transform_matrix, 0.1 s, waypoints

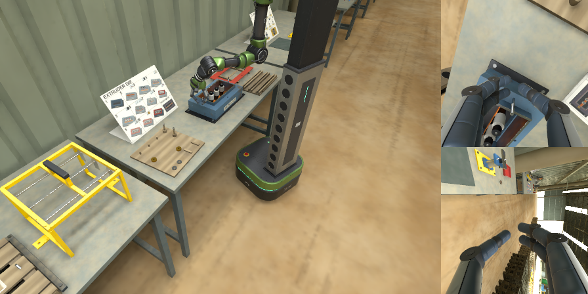R 262 -662 1246, 35 -87 -34, 13 -32 94, 12, tips 0 -15 146, 12 14 147, -12 14 146. L 124 593 993, -5 -4 -100, 72 69 -6, 12, tips 0 15 145, 12 -14 147, -12 -14 147. Base. Camera -980 1297 1846, 58 -45 -68, -61 -79 1
right matrix: 0.928 0.129 0.351 0.262 0.374 -0.318 -0.871 -0.662 0.000 0.939 -0.343 1.246; gripper: 0.012; thumb: 0.000 -0.015 0.146; index: 0.012 0.014 0.147; middle: -0.012 0.014 0.146
left matrix: -0.689 0.723 -0.051 0.124 0.724 0.688 -0.041 0.593 0.005 -0.065 -0.998 0.993; gripper: 0.012; thumb: 0.000 0.015 0.145; index: 0.012 -0.014 0.147; middle: -0.012 -0.014 0.147
base: 0.000 0.000 0.000

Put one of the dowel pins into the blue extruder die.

right matrix: 0.925 0.128 0.358 0.262 0.380 -0.319 -0.868 -0.661 0.003 0.939 -0.343 1.246; thumb: 0.000 -0.015 0.145; index: 0.012 0.013 0.147; middle: -0.012 0.013 0.147
left matrix: -0.810 0.586 -0.029 0.107 0.586 0.810 -0.025 0.684 0.008 -0.037 -0.999 0.987; gripper: 0.011; thumb: 0.000 0.013 0.145
